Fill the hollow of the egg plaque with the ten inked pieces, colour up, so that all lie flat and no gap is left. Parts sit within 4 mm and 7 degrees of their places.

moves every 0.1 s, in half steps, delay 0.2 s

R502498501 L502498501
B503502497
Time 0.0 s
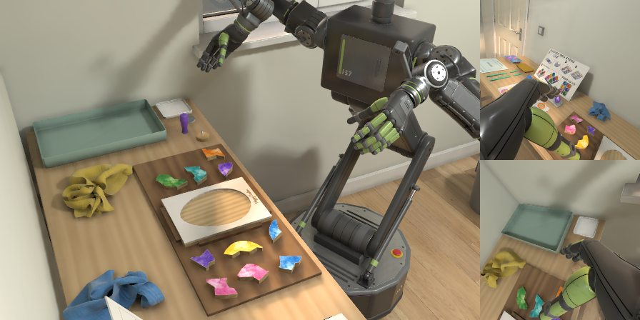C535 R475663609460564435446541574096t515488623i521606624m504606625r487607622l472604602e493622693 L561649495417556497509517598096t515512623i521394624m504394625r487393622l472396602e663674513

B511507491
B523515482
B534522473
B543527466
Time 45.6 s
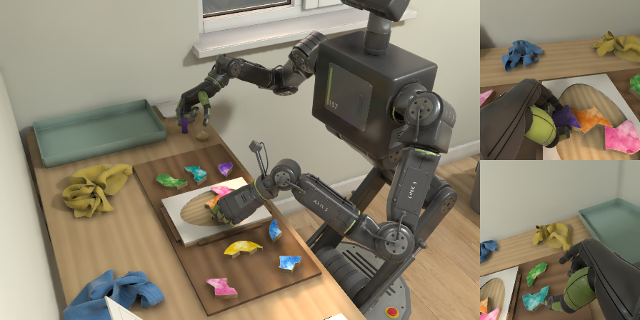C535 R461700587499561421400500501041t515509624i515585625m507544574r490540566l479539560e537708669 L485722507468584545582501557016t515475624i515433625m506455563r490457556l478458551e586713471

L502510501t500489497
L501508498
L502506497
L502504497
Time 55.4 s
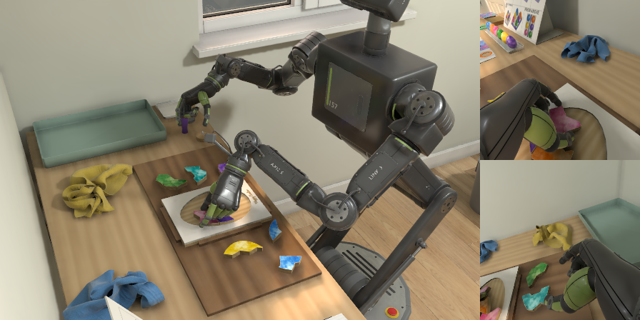C535 R461700587499561421400499501041t515509624i515585625m507544574r490540566l479539560e537708669 L473725508446584499499501600034t515487624i515421625m507455563r490458556l478458551e558707492

Lm500500506r500500504l500501503
Lm500499504r500500504l500500502
Lm500499503r500500502
Lr500500502l501500502
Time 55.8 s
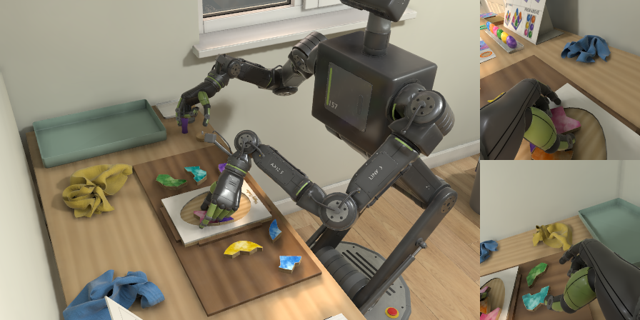C535 R461700587499561421400500501041t515509624i515585625m507544574r490540566l479539560e537708669 L473725508446584499499501600037t515490624i515417625m507458571r490459562l478460555e558707492

Lr500500502
R501498498t500505500i500494500 L503492499l500500502
R499498490502500501500t500511500i500488500 L501456498r500501501
R499500483504498500500t500511500i500489500 L501420498r500501501l500500501e471460489
R502500478504498500500t500509500i500495500 L505420496e472452477
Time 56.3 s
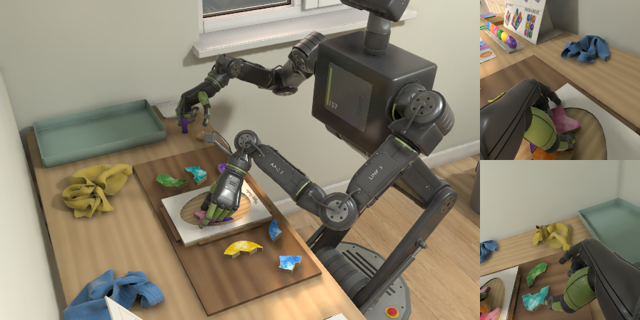C535 R461700587499561421400500501039t515510624i515583625m507544574r490540566l479539560e537708669 L473724508446584499499501600038t515490624i515417625m507457574r490459565l478460558e558707492

R504500474504500500500t500502500i500497500 L507440493e481462478
R507500474504498500500t500502500 L506450494499502502500e476430452
R507500474504498500500t500502499i500494499r500500499l500500499 L507452493e474396432
R507500474504498500500t500500499i500499500l500501500 L510452488e482408446
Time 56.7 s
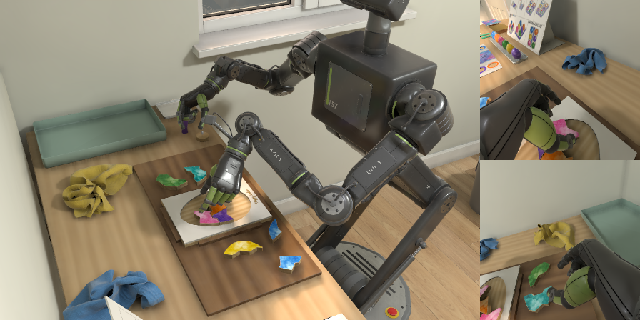C535 R460700583499563422400499501023t515521625i515573625m507544574r490540566l479539560e533708668 L473710508446584499499500600038t515490624i515417625m507457574r490460566l478460559e553699488

R510502466506498499500t500501500i500501500 L518454483e494426456
R515506439510498499500 L536464466501506503500e521446440
R522506408515496502500 L556476445501510506500e552458417
R531506387518494502500l500499500 L570490430502510508500e577480411
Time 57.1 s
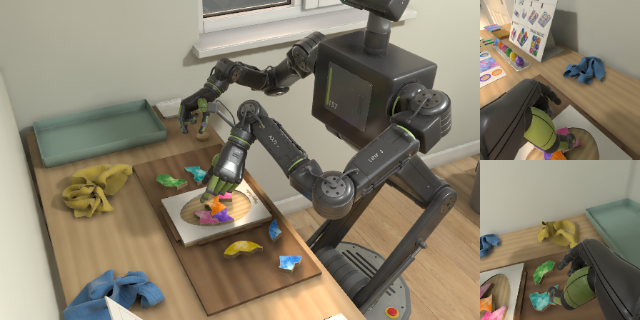C535 R462701577501566425400500499021t515522624i515571625m507544574r490540566l479539559e528707666 L475700506445583499500501600038t515490624i515417625m507457574r490460566l478460559e550681476

R538506380516494501500t500499500 L575498426502512508500e594498417
R550508375516494501500 L576502425502512508500e611506421
R562508374516494501500 L576498425501512510500e623502428
R574506379518494502500r500500501 L577498426503512511500e632494441
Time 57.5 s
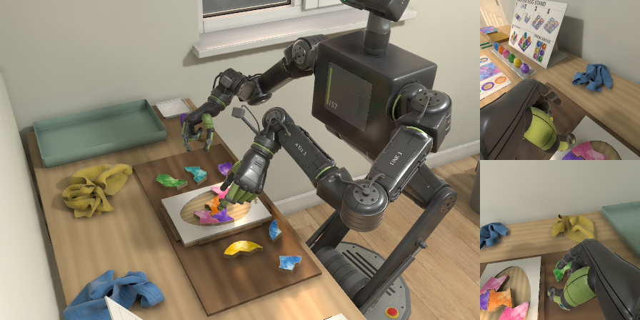C535 R467704555503574433400500496020t515522624i515572625m507544574r490540566l479539560e510710650 L488697492440580504508501600038t515490624i515417625m507457574r490460566l478460559e565676458

R584506385517494503500 L576500427503512511500e647498450
R589508395517494503500 L576500425502512508500
R592510406515494502500 L576500425502512508500
R589508421515494502500e509492388 L575498426503510511500
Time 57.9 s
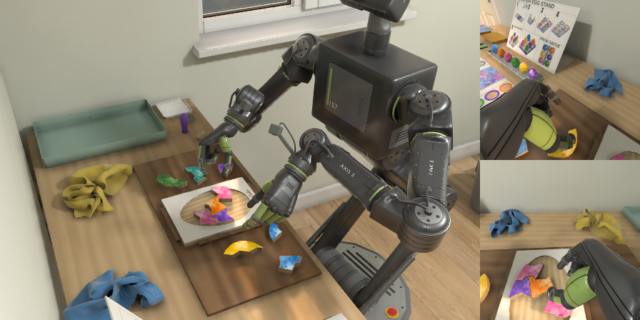C535 R482706529504582442400499492021t515521624i515572625m507544574r490540566l479539560e501716618 L504697476435575511517500599038t515490624i515417625m507457574r490460566l478460559e594675445

R587510432516494501500e497476404 L575498426503510511500
R582520441516496501500e505478416 L575498426504512509500
R578532447515496502500e527492427 L575500426504512509500
R568546455515494502500e536504447 L573504425503512511500
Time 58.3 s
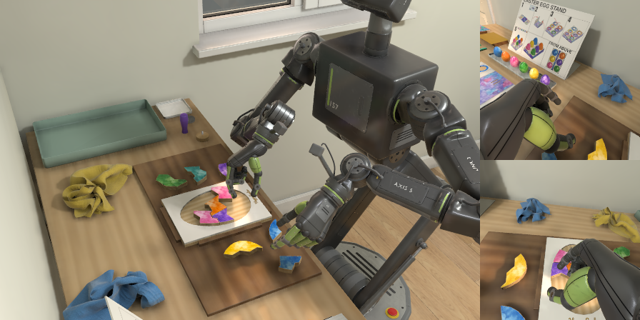C535 R501709511505588453401499488021t515521624i515572625m507544574r490540566l479539560e503715593 L520697460431570517525501597038t515490624i515417625m507457574r490460566l478460559e628668443

R557552465513494501500e534508465 L571508429503512511500
R539542479 L567514434504510509500
R523528493504498500500 L558518442502508508500
R509512501 L542516460501508506500
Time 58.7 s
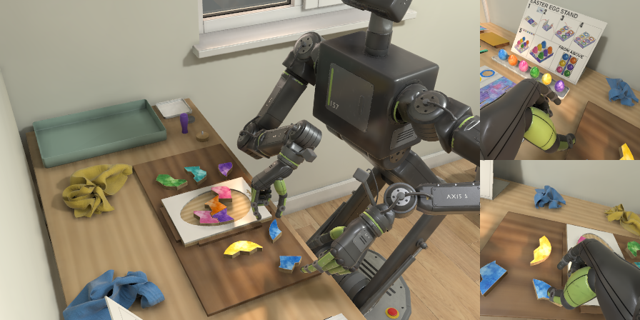C535 R516718501505593463401499485021t515521624i515572625m507544574r490540566l479539560e509714581 L536698444428565525534501594038t515490624i515417625m507457574r490460566l478460559e653653452

L524510477
L511504490502502501500
L501500498
hold
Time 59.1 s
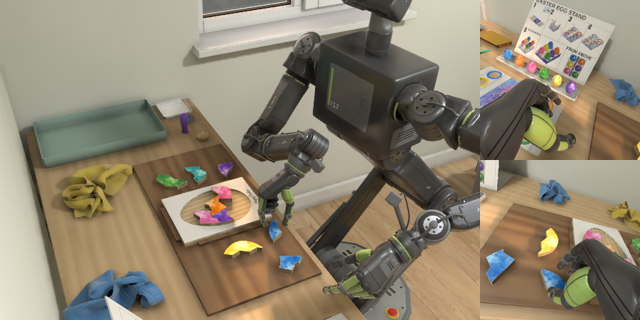C535 R520722500505594466401499484021t515521624i515572625m507544574r490540566l479539560e511715580 L545702434427561530539501592038t515490624i515417625m507457574r490460566l478460559e660647457

hold
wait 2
R498500503 L497498505
R497500505
L497496505
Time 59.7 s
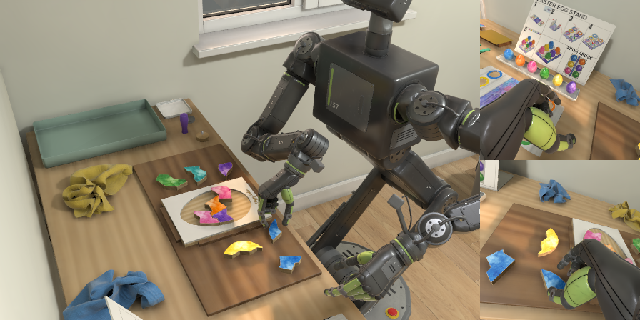C535 R519722500505594465401499484021t515521624i515572625m507544574r490540566l479539560e511715580 L546702434427561530539501592038t515490624i515417625m507457574r490460566l478460559e660647457

hold
R501498503 L501498503
hold
R501500503
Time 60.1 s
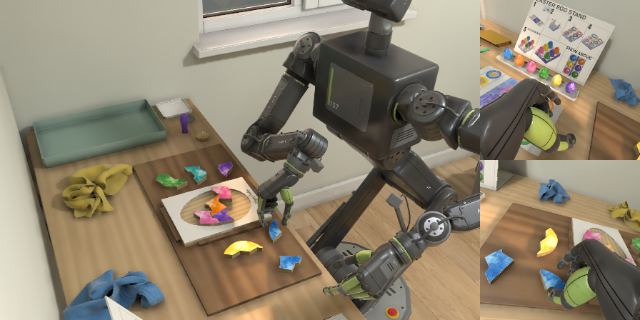C535 R519722500505594465401499484021t515521624i515572625m507544574r490540566l479539560e511716581 L545702434427561530539501592038t515490624i515417625m507457574r490460566l478460559e659648457

R499504502499500497500
R498512503
R498520503499500497500
R501524503t500505500i500496500
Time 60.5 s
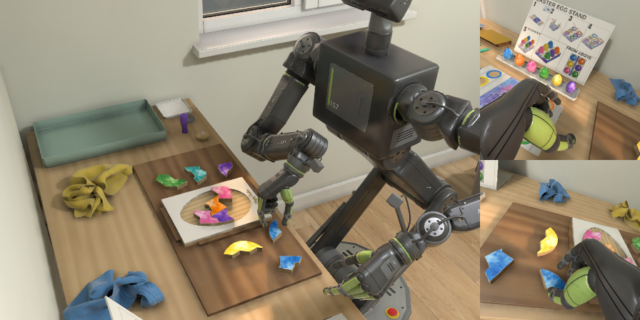C535 R519723500506594465401500484021t515521624i515572625m507544574r490540566l479539560e511716581 L545702434427561531539501592038t515490624i515417625m507457574r490460566l478460559e659648457

R501518503
R499510502i500495500
Rt500504500i500495500
Rt500504500i500495500
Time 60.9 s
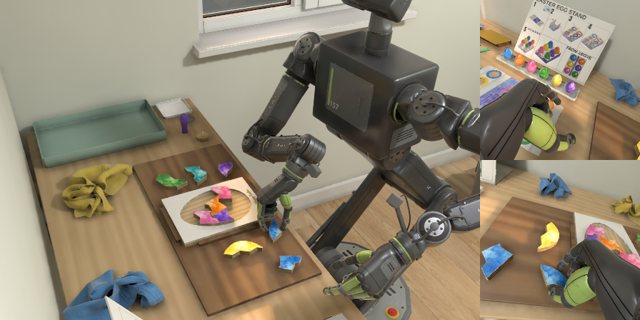C535 R519727501507593465401501484016t515525624i515569625m507544574r490540566l479539560e512718583 L545702434427561530539501592038t515490624i515417625m507457574r490460566l478460559e659648457

R501498503t500501500i500499500
Rt500503499i500496499r500501499
Rt500508498i501492498m500500497r500500497l500501498
Rt501510497i502490497l501500497
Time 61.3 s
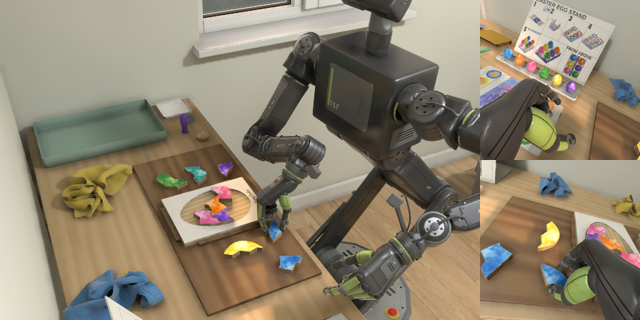C535 R519728501507593465401501484013t515527625i515566626m507544574r490540566l479539560e512718584 L545702434427561530539501592038t515490624i515417625m507457574r490460566l478460559e659648457

Rt501511497i502489497m500500497r500500497l501501497
Rm500500497r500500497l501501497
Rm500500497r500500497
Ri501489497m500500497r500500497l500500498
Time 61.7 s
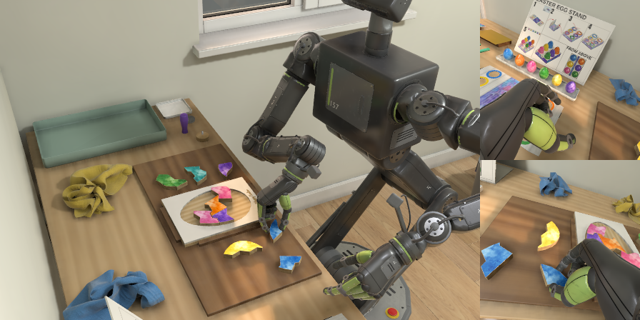C535 R519728501507593465401501484011t515528624i516565625m507544571r490540563l479540557e512718584 L545702434427561530539501592038t515490624i515417625m507457574r490460566l478460559e659648457

R499494502t501511498m500500497r500500497l500500498
R501484503m500500497l500500498
R502472501500498500500m500500497r500501498l500501498
R501464498500492500500
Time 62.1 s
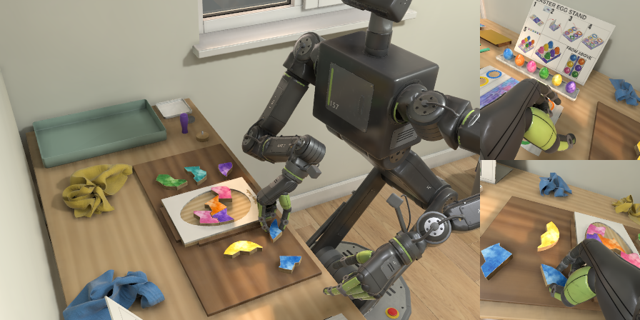C535 R519727501507593465401501484011t515528624i515564625m507544567r490540559l479540554e512718584 L545702434427561530539501592038t515490624i515417625m507457574r490460566l478460559e659648457

R499466497500480500500t501511497m500501498r499501498l500501498e476482492
R500478493500466500500
R499490490500454500500
R500496486500446500500m500500499r500502499
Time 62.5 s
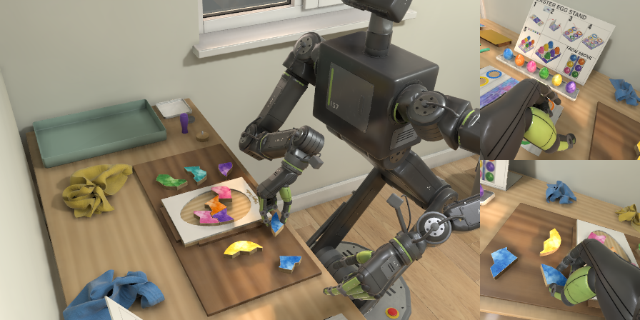C535 R520721500510594466404501473011t515528624i515565625m507545564r490541557l478541551e509715582 L545702434427561531539501592038t515490624i515417625m507457574r490460566l478460559e659648457

R501498487500442500500
R501500484500442500500
R502500485500440500500e464474520
R501498484500440500500e464470515
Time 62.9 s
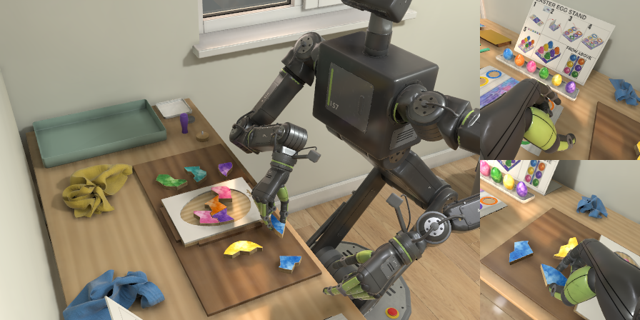C535 R520720497522594473422500437011t515528624i515565625m507545563r490543556l478541551e502712587 L545702434427561530539501592038t515490624i515417625m507457574r490460566l478460559e659648457

R501498484498442499500e470472507
R502500485498442499500
R502500485500442500500
R503498483500442500500
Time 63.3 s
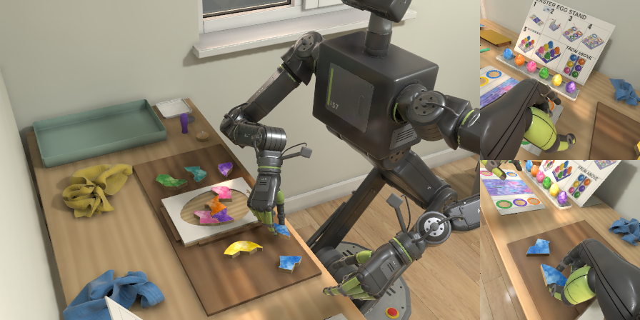C535 R521720493531594485457500410011t515528624i515565625m507545563r490543556l478541551e495707590 L545702434427561531539501592038t515490624i515417625m507457574r490460566l478460559e659648457

R506498483498440499500
R507498485498440499500
R505498484498440499500
R505498484500440500500
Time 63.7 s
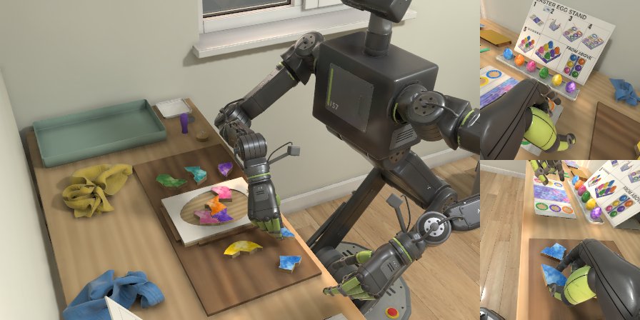C535 R522720490534594499499499400011t515528624i515565625m507545563r490543556l478541551e491700586 L545702434427561530539501592038t515490624i515417625m507457574r490460566l478460559e660648457

R507498485500440500500
R508502486498440499500
R508508486497442501500
R506516487497446501500e523458437
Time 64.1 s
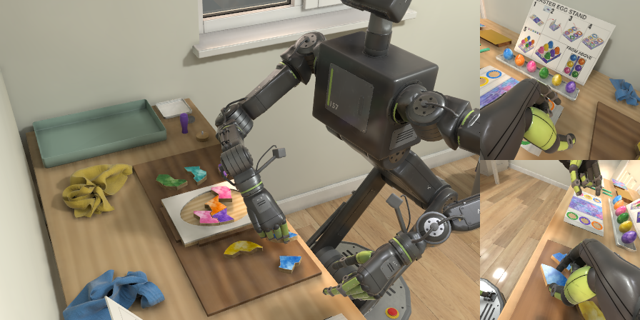C535 R524720486532594514543499409011t515528624i515565625m507545563r490543556l478541551e492694575 L545702434427561530539501592038t515490624i515417625m507457574r490460566l478460559e660648457

R505518489500456500500e519450443
R500514493500470500500e517462458
R501510498497482501500e510480476
R499512502e505492489
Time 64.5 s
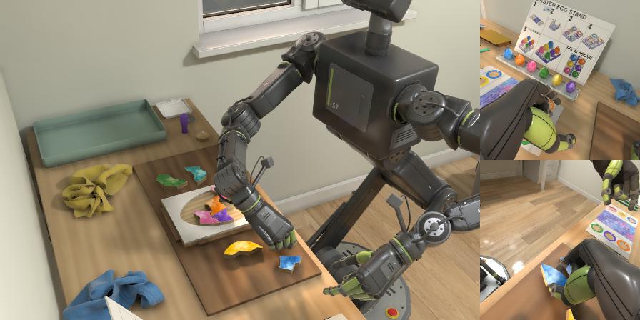C535 R525724483525594524572498431011t515528624i515565625m507545563r490543556l478541551e497686562 L545702434427561530539501592038t515490624i515417625m507457574r490460566l478460559e660648457

R501512503e501496494
R501508503500500500500e502496497
R501504503t500507498i501493498e500496496
Rt500501500i500499500
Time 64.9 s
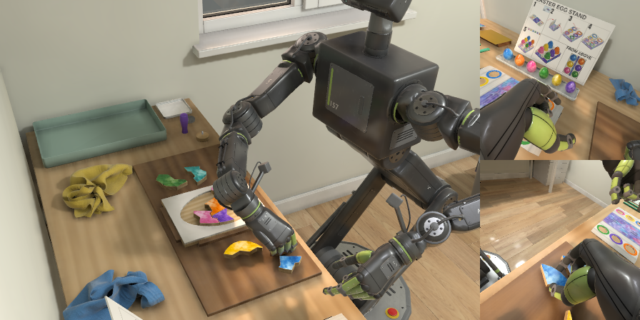C535 R525727483524594524576498435011t515528624i515565625m507545563r490543556l478541551e498683560 L545702434427561530539501592038t515490624i515417625m507457574r490460566l478460559e659648457

Rt500498500i500502500
Rt500496500i500504500
Rt500495500i500505500m500500502r500499501l500499501
Rm500499506r500497503l501498503
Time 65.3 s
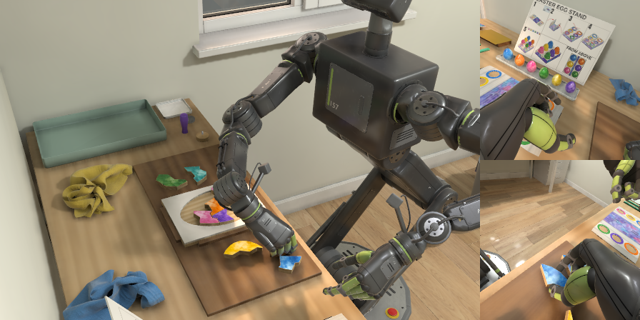C535 R525727483524594524576498435014t515526624i515566625m507545563r490543556l478541551e498683560 L545702434427561531539501592038t515490624i515417625m507457574r490460566l478460559e659648457

Rm500498507r500498506l500498505
Ri500501500m499499507
Rm499500505r500500503l500500502
Rm500500502r500500502l501501503
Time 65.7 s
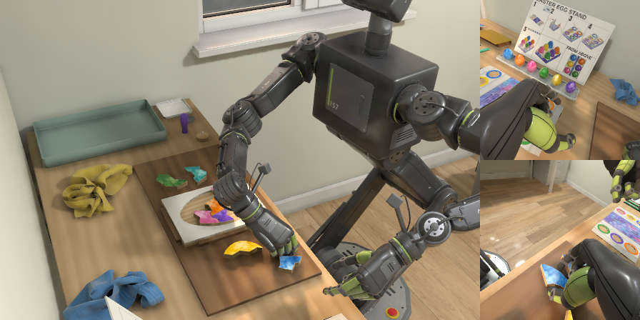C535 R525728483524594524576498435020t515522624i515571625m507543569r490540560l478539555e498683560 L545702434427561531539501592038t515490624i515417625m507457574r490460566l478460559e659648457

Rm500500502r500500502
Rr500500502l500500502
Rr500500502l500500501
Rm500501501r500500502l500500501
hold
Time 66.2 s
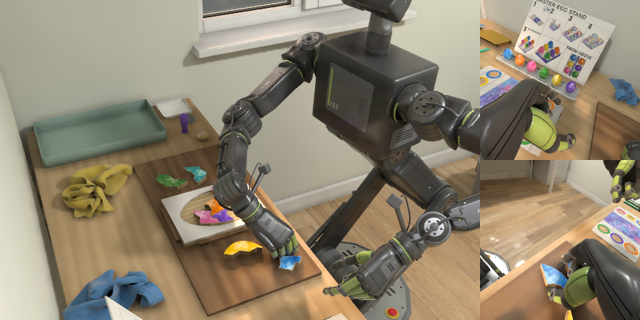C535 R525728483524594524576498435020t515522624i515572625m506543573r490540564l478540558e498683560 L545702434427561531539501592038t515490624i515417625m507457574r490460566l478460559e659648457

Rr500500501l500499501
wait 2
R501474503l501500500e491482499
R500448504t500498500i500502500e482464503
R493430512500506500500e467452515
R482428524501514498500e455456533
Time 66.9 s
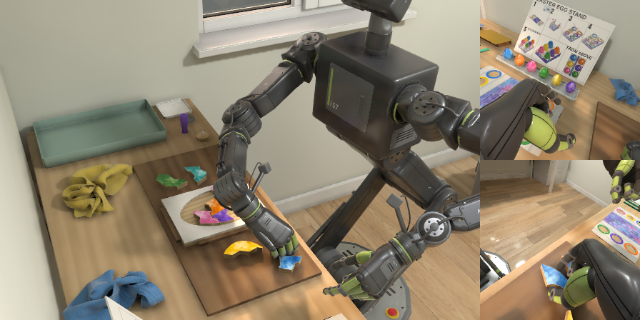C535 R525726483524594524576498435021t515522624i515572625m506544574r490540566l478539560e497681560 L545702434427561531539501592038t515490624i515417625m507457574r490460566l478460559e659648457

R465450544502528497500e444480564
R453476563503540495500e438500596
R444492578504546493500e444518616
R440498585504550493500e454522627
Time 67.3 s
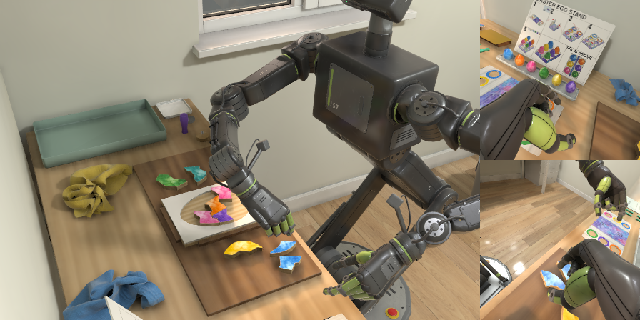C535 R521712488527594522568498427023t515520624i515574625m506544574r490540566l479539560e487674568 L545702434427561531539501592038t515490624i515417625m507457574r490460566l478460559e660648457

R439500587503552495500
R439498587503554495500
R439498587503554492500
R439498587501552491500
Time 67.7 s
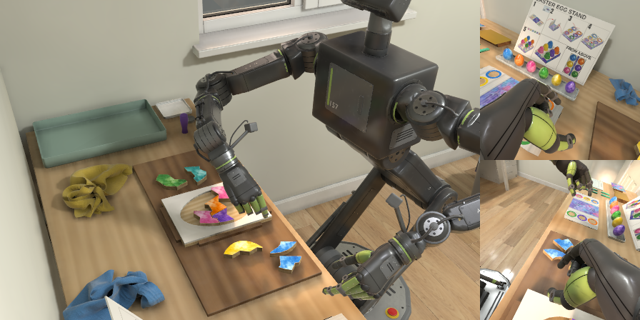C535 R508712505537592513537498407023t515520624i515574625m506544574r490540566l479539560e477677595 L545702435427561531539501592038t515490624i515417625m507457574r490460566l478460559e659648457

R438500588500552493500
R438498588501552494500e515480623
R439500589500552493500e524476619
R440500588500552493500e533476613
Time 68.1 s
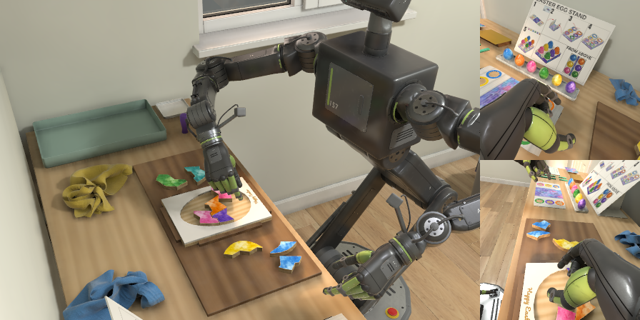C535 R495712522544590497498498400024t515520624i515574625m506544574r490540566l479539560e476677624 L545702434427561531539501592038t515490624i515417625m507457574r490460566l478460559e660648457

R440500588499554494500e540474605
R440500588497554493500e547472598
R440508588497552493500e551472588
R441518586496550495500e551468577
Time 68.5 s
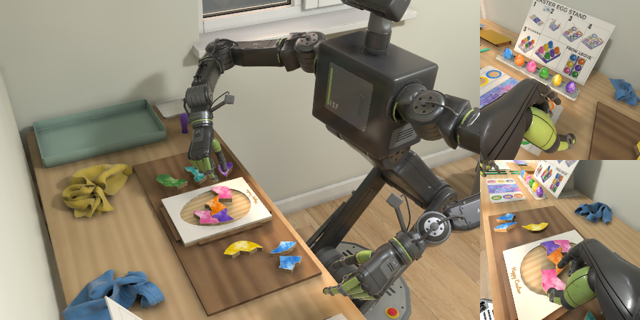C535 R482712540544587479458498409024t515520624i515574625m506544574r490540566l479539560e483671648 L545702434427561531539501592038t515490624i515417625m507457574r490460566l478460559e660648457

R446536582496548495500
R453546572496544495500
R467540553498532496500
R480526532498518499500
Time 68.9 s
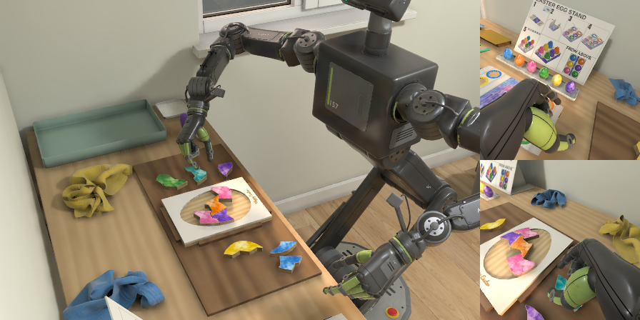C535 R469716558536584460428499431024t515520624i515574625m506544574r490540566l479539560e494665665 L545702435427561530539501592038t515490624i515417625m507457574r490460566l478460559e659647457

R490512515500508500500
hold
hold
hold
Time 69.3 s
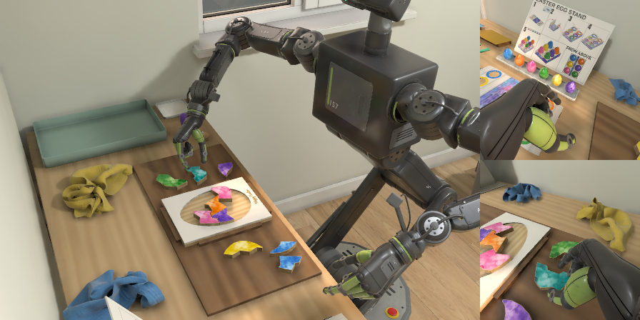C535 R463722566531583453417499444024t515520624i515574625m506544574r490540566l479539560e497663670 L545702435427561530539501592038t515490624i515417625m507457574r490460566l478460559e659648457

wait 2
R499500497
hold
R498500499
hold
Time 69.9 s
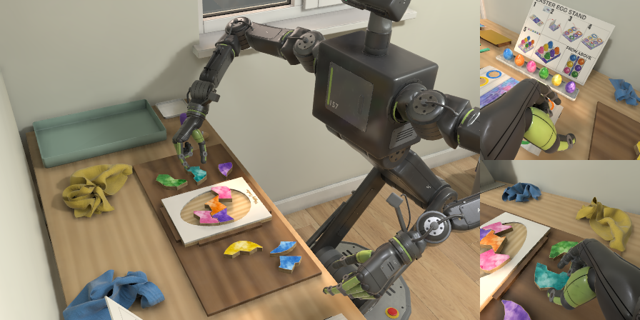C535 R463722565530583454417499444024t515520624i515574625m506544574r490540566l479539560e497663669 L545702435427561530539501592038t515490624i515417625m507457574r490460566l478460559e659648457

hold
R501504498
R501510494
R501518494500498500500
R501522498t500506500i500495500
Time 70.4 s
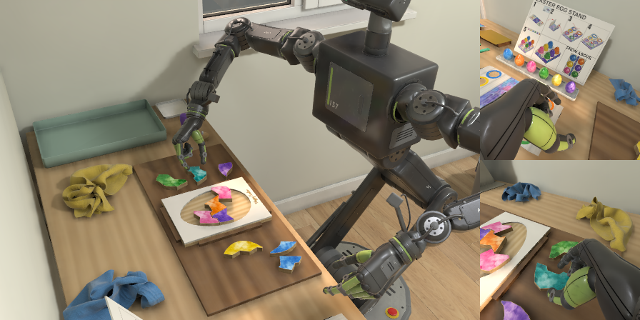C535 R463723565530583454417499444024t515520624i515574625m506544574r490540566l479539560e497664669 L545702435427561530539501592038t515490624i515417625m507457574r490460566l478460559e659648457

R502520501
R500512500i500494500
R500506500t500504500i500494500
Rt501500500i500499500
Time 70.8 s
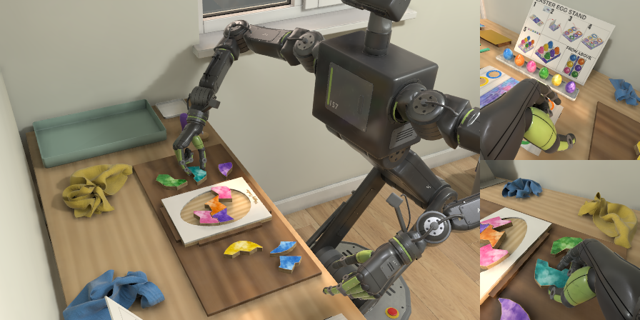C535 R464727564531583454418499443017t515525624i515570626m506544574r490540566l479539560e496665668 L545702435427561530539501592038t515490624i515417625m507457574r490460566l478460559e659648457

Rt501504499i501495499m500500499l500500499
Rt501509498i501491498m500500497r500500497l500500498
Rt500512497i501489497l501500497
Rm500500497r500500497
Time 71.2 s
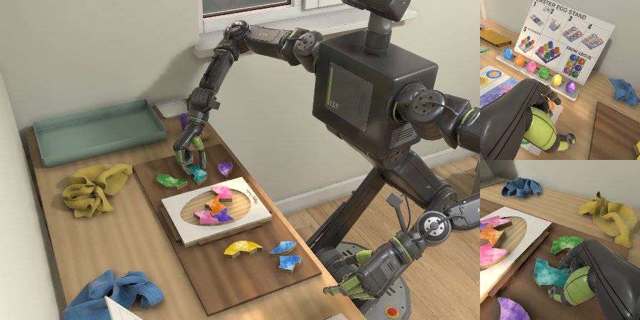C535 R464728564531583454418499443015t515526624i515568626m506544574r490540566l479539559e496666668 L545702435427561530539501592038t515490624i515417625m507457574r490460566l478460559e659648457

Rt500513497i501488497m500500497r500500497l501500497
Rt501512497m500500497r500500497
Rm500500497r500500497l500500498
Rm500500497r500500497l500500498
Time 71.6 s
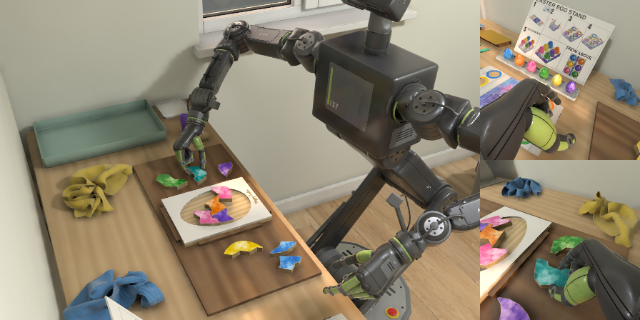C535 R464728564531583454418499443014t515527624i515567625m507544569r490540562l479539556e496666668 L545702435427561530539501592038t515490624i515417625m507457574r490460566l478460559e659648457

R500496500
R497488501i502488497m500500497r500501498l500501498
R493478500
R490470501500508500500
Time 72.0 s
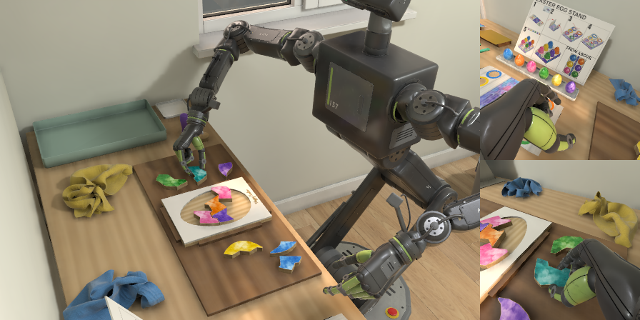C535 R464728564531583454418499443014t515527624i515567625m507544566r491540558l479539553e496666668 L545702435427561530539501592038t515490624i515417625m507457574r490460566l478460559e659648457

R490468505500516500500m500501498r499501499l500501499
R493476512500530500500
R494488517500542500500
R494496520500552500500r500501499l500501499
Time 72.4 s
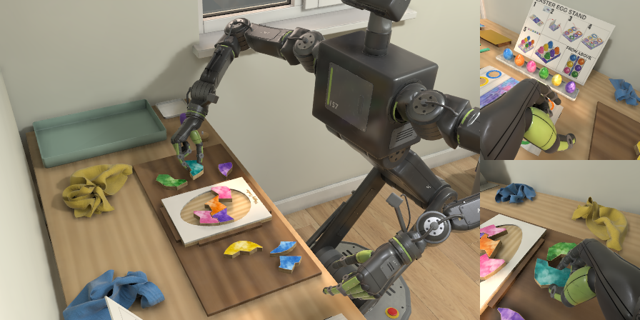C535 R461722565527583452413499451014t515527624i515567625m507545563r490541557l479541552e497664669 L545702435427561530539501592038t515490624i515417625m507457574r490460566l478460559e659648457

R496496518500556500500
R498496518501560503500
R501496517501560503500
R505498518499560502500
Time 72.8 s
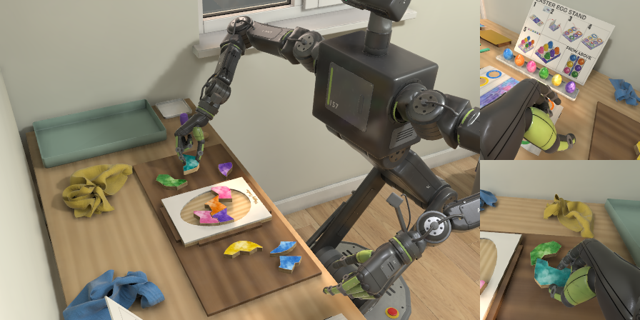C535 R460721569507584446401500487014t515527624i515567625m507545563r490542556l478542551e499663671 L545702435427561530539501592038t515490624i515417625m507457574r490460566l478460559e659648457

R508498517500560500500e474534467
R511498516500558500500e471542456
R514500516500558500500e470550450
R517506518501560498500
